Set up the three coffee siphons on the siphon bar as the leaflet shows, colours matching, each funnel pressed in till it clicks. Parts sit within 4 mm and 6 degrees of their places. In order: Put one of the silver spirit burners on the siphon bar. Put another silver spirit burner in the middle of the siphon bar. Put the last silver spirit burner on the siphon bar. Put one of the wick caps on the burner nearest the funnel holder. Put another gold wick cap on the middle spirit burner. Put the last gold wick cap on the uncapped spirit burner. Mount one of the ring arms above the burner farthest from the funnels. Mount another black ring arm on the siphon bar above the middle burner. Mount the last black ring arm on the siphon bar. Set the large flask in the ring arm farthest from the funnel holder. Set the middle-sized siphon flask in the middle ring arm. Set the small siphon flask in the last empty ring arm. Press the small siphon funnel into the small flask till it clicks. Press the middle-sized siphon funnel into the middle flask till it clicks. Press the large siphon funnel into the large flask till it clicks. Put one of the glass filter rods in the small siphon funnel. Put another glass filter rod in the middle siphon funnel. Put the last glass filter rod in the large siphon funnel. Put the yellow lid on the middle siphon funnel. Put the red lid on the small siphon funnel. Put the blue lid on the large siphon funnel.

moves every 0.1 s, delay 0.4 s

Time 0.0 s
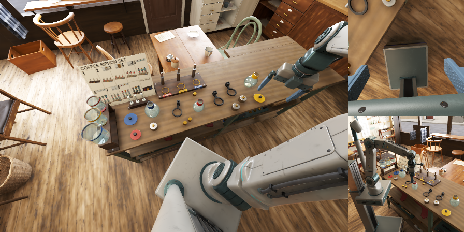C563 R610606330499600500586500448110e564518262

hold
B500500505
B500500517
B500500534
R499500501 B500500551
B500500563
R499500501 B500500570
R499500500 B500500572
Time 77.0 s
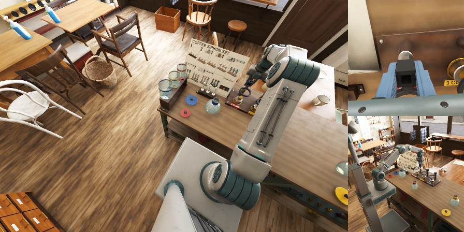C563 R630658391500600500586500449024e591567319

hold
R500501500500500500514
hold
hold
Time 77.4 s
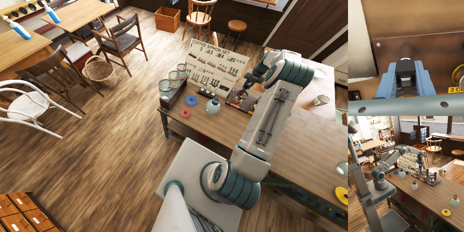C563 R630665391500600500586500449024e592570320

hold
R500494500
R500486500
R499477499
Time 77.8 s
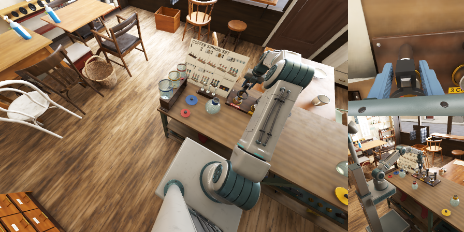C563 R630665391500600500586500449038e592570320

R497470498
R488470493
R474476486
R462485480500500500529
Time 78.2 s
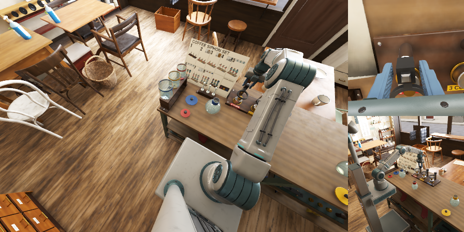C563 R630660391500600500586500449038e591568319

R455492477
R453497475
R452499474
R452500474
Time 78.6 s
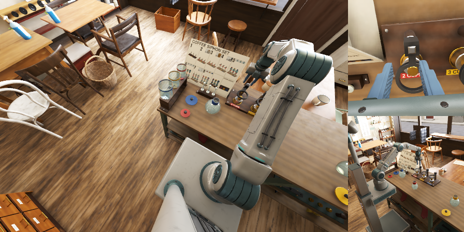C563 R620650386500600501586500449038e585555314

R453500474
R452500474
R452500474
R454500475
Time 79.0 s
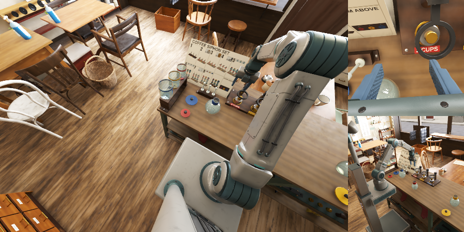C563 R601649375501600501586500449067e575542306

R457501477499501501500
R464503481
R475505487
R486505493
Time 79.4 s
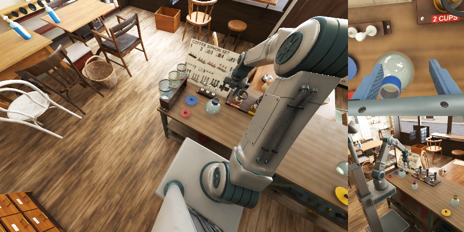C563 R581649364501600501586500449067e565534299

R494503497
hold
hold
hold
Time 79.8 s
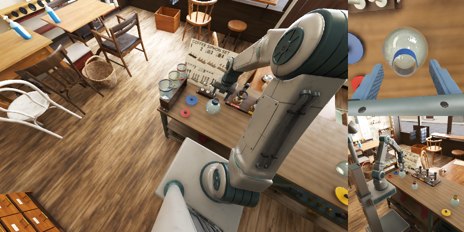C563 R570651358500600500585500448067e560531296

R500507499
R500514498
R500521498
R501524499
R500522499
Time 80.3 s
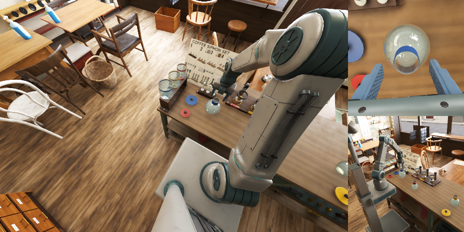C563 R569651358500600500585500448067e560531296

R500515500
R500507500
hold
hold
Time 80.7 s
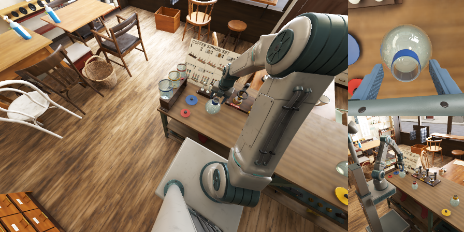C563 R569660357500600499585500448067e561535302

R500500500500499500460
R500500500500499500460
R500500500500500500460
R500500500500500500490
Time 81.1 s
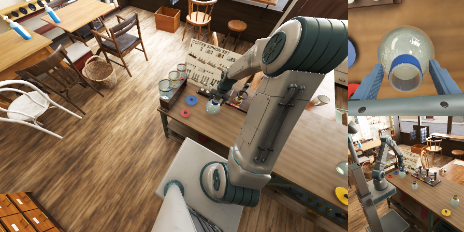C563 R569663357500600500585500448067e561536303

R500500500500500500490
R500500500500500500490
hold
hold
hold
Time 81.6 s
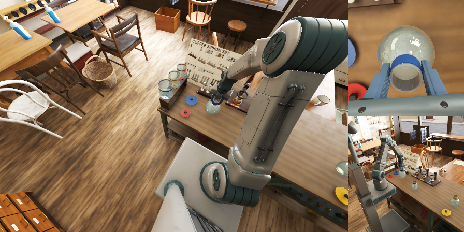C563 R569663357500600500586500449044e561536303

hold
R500491500
R501481500
R508468499
R516461498
R529461497
R540466496
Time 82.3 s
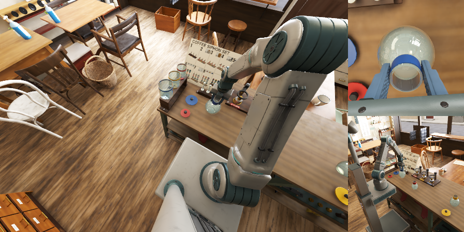C563 R569661357500600499586500449044e561535302

R549473496
R552479496
R553484495501500499500
R554487494
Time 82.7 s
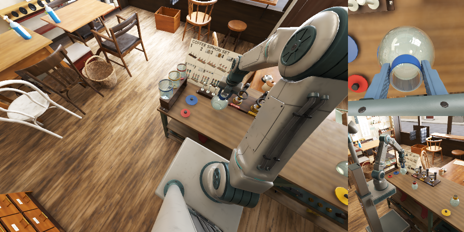C563 R578646357500600500586500449044e562530294

R554487494
R554487495
R554487496
R554487495
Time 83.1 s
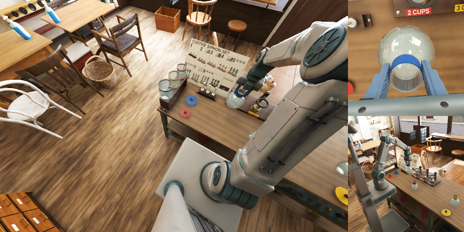C563 R602637355500600501586500449044e571529289

R554487495
R554487495
R554487495501500499500
R553487495
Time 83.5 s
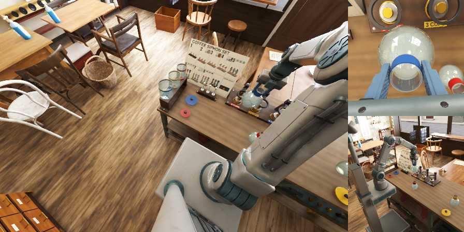C563 R622633353500600501586500449044e578531289

R550488495
R545491496
R535496497
R524500498
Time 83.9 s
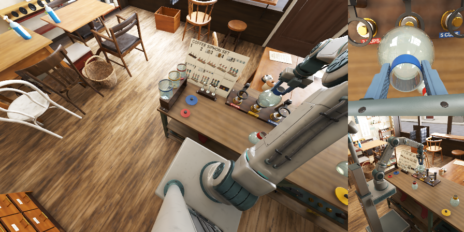C563 R647627351500600501586500449044e590537290

R511500499
hold
hold
R500500500
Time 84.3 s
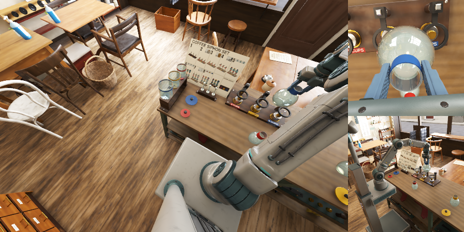C563 R661625349500600502586500449044e598542291

R502500499
R507502495
R514505490
R521509486
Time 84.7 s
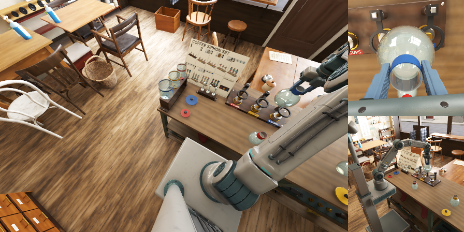C563 R663625349501600502586500449044e599544291

R525511484
R525514485
R522517486
R514518491
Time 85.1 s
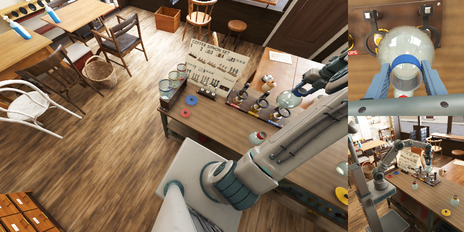C563 R669627346501600502586500449044e603546291

R507517495
R502514499
R501512501
R500507500
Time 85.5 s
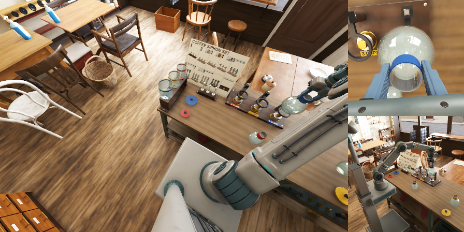C563 R677634340501600502586500449044e609550290

hold
hold
hold
R500500500500500500517
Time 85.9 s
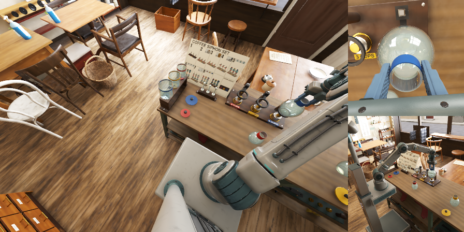C563 R678639340501600502586500449044e610552290

hold
hold
hold
R500498500
R500490500
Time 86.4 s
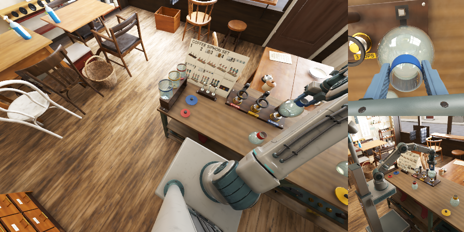C563 R678639340501600502586500449058e610552290

R500481500
R503473497
R507472491500501500500
R517481479501505499500
R527493468502509498506
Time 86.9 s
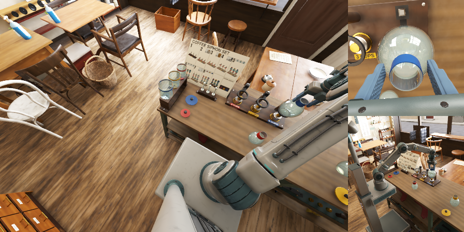C563 R678638340501600502586500449061e610552290

R534505460503513498500
R537511457504515497500
R537513456504517497500
R537513457504518496500
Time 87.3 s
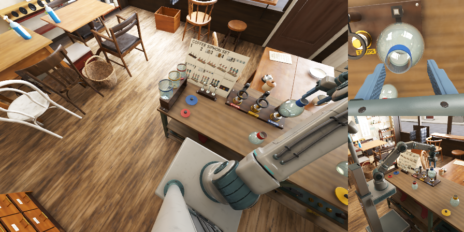C563 R683627334502600503583500445061e611549285

R537513457504518495500
R536513457504518495500
R536513457503519495500
R537513457503519494500
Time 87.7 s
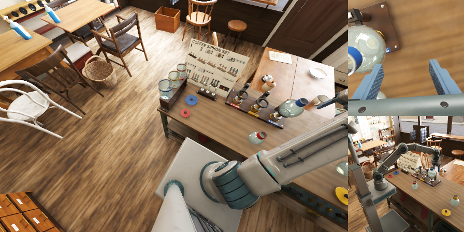C563 R696631319506600506571500430067e615550280

R537513457503519494500
R537512456502519494500
R537513456501518494500
R538513456501518494500
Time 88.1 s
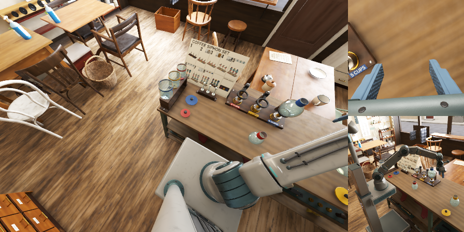C563 R712636301515599509550500413067e622554273

R537513456501517494500
R536513455501515494500
R534515458500512495500
R530517463500509497500
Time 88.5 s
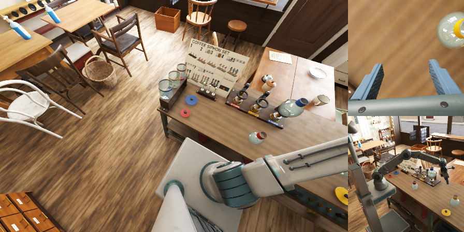C563 R729643280526596506522500402067e631564266

R522518475500505498500
R513516485
R505509494
hold
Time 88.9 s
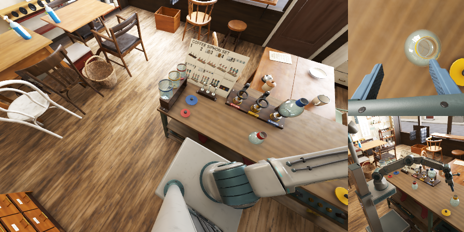C563 R744649262533594500501500400067e639579258

hold
hold
hold
hold
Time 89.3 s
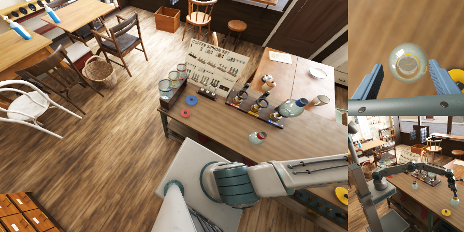C563 R749654256534594499498500400067e642585255

R501507499
R501515498
R501523498
R501524500
R500521501
R500515500
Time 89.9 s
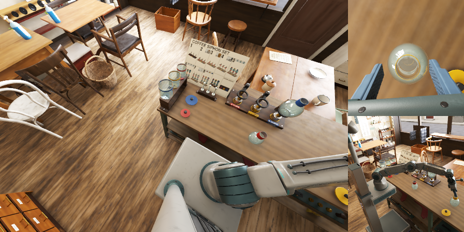C563 R749656256534594499498500400067e642587255

R499508500
hold
hold
R500499500500500500460
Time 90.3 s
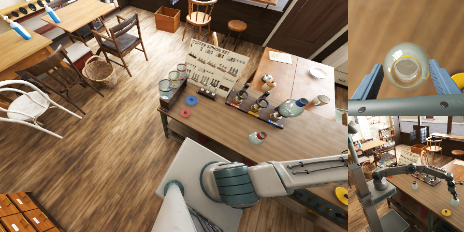C563 R749665256534594499498500400067e643591255

R500499500500500500460
R500500500500500500460
R500500500500500500490
R500500500500500500490
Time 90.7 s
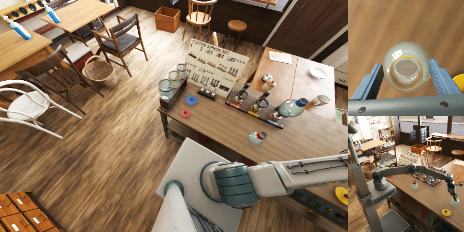C563 R749666256534594499498500400067e643591255

R500500500500500500490
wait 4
R500491500
R498481501
R487470504
R474466508500499500500
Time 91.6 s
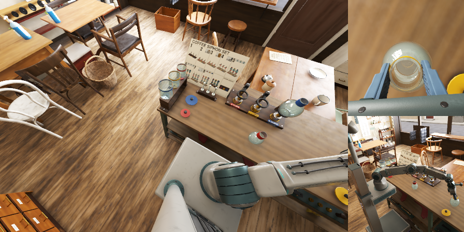C563 R749666256534594500498500400043e643591255

R462468514500497500500
R455475518500496500500e468440517
R452480520500495500500e465445516
R451481522500495501500
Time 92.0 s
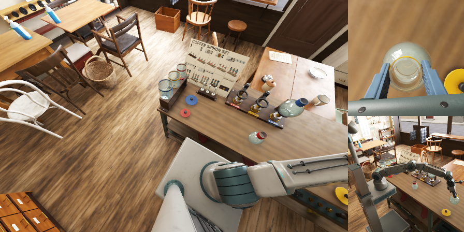C563 R744656258535594500499500400043e639578258

R451481524500494501500
R453482526500494501500
R454482528500493500500
R455482529500493500500
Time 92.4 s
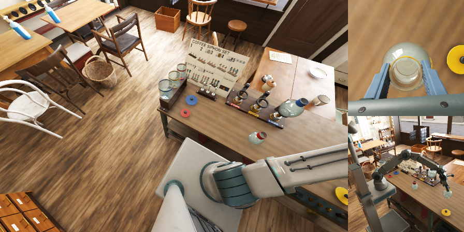C563 R727648265535594502505500400043e628559263

R456481531500493501500
R457481533501493501500
R459481535501492500500
R460481536500492500500
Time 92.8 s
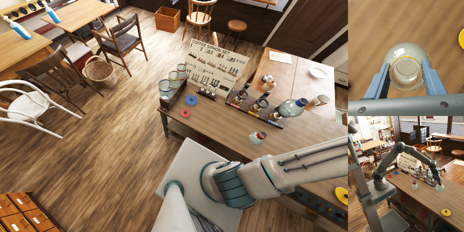C563 R707641276535594505514500401043e613542266

R461481537500493500500
R463482539500493500500
R464481540500493500500
R465481542500493500500
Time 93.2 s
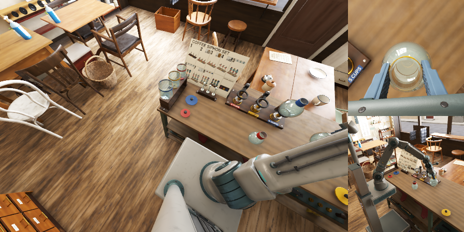C563 R688632292534594510526500404043e595530269

R467481543501493500500
R469482543501493500500
R470484545500494500500
R470488547500494500500
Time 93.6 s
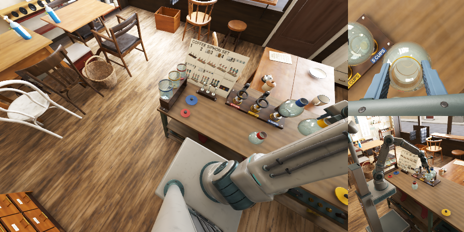C563 R672624308533593513536500407043e583525270

R472495549500494500500
R475503548501495500500
R480517540
R486527530
